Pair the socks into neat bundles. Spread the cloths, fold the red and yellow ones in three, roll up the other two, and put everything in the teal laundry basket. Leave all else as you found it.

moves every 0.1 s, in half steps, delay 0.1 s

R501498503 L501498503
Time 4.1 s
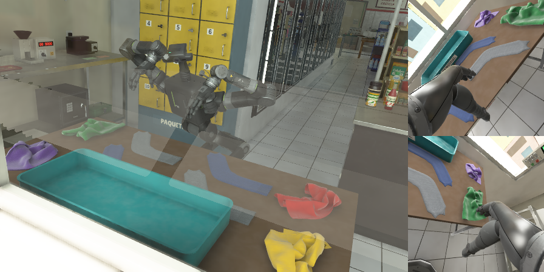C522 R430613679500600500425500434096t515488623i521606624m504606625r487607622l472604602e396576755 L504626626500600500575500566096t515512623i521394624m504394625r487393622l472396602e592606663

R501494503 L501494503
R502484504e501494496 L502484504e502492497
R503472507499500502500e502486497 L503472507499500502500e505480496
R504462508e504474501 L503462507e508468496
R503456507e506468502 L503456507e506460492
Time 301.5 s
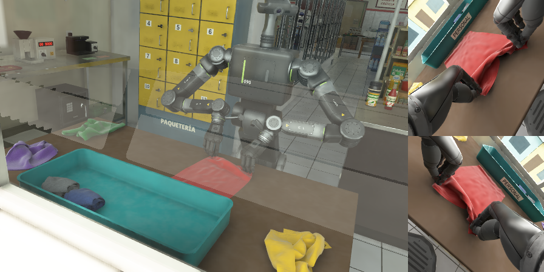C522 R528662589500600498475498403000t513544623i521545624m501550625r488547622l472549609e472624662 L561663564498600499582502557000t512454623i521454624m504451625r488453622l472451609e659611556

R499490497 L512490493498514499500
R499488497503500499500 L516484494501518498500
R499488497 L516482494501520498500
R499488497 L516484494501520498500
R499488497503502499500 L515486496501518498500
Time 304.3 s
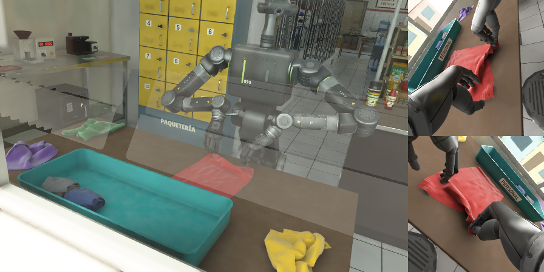C522 R528658589500600500474500403000t513544623i521545624m502550625r488547622l472549609e472624659 L565654564498600500599502513046t514485624i524422627m504426626r488423622l472424610e666595551

L484504513500534500500r500499500
L483512515500532500500t501499500
L484516513500528500500e473492482
L488516511500522500500i499501499e477492484
L490512508500516500500e482498490
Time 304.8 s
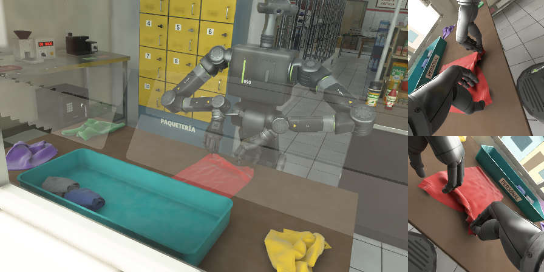C522 R528658588500600500474500403000t513544623i521545624m502550625r488547622l472549609e472624659 L561657568498600500599502484048t514485624i522422626m504422626r488422622l473419609e661593547

L494508506500510500500
hold
L500500500
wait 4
L499500502
L499504502
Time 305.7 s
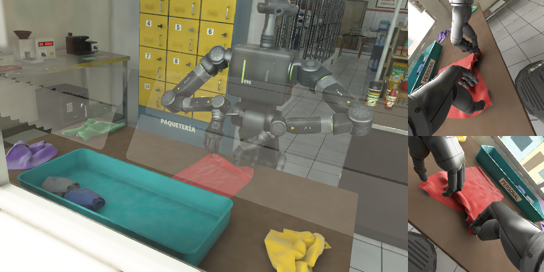C522 R528658588500600500474500403000t513544623i521545624m502550625r488547622l472549609e472624659 L560658568498600500598502478047t515485624i521423625m504422626r488422622l473419609e659592546

L500508500
L500510500
L500512500
L499512502
L499510502
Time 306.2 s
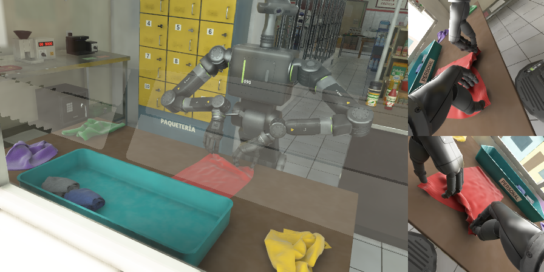C522 R528658588500600500474500403000t513544623i521545624m502550625r488547622l472549609e472624659 L560661568498600500598502478047t515485624i521423625m504422626r488422622l473419609e658594546

L500510500
L500510500
L500510500
L500512500
L500498500t501499501
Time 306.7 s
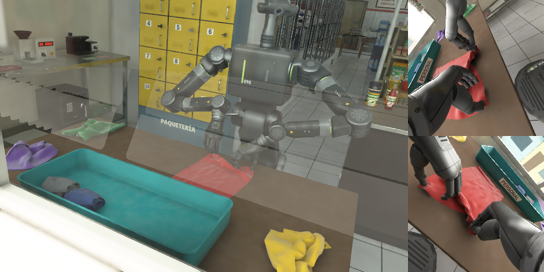C522 R528658589500600500474500403000t513544623i521545624m502550625r488547622l472549609e472624659 L560663569498600500598502478048t514485624i521423625m504422626r488422622l473419609e658595546

hold
Lt501499501
hold
Lt500499500
hold
L500502500
hold
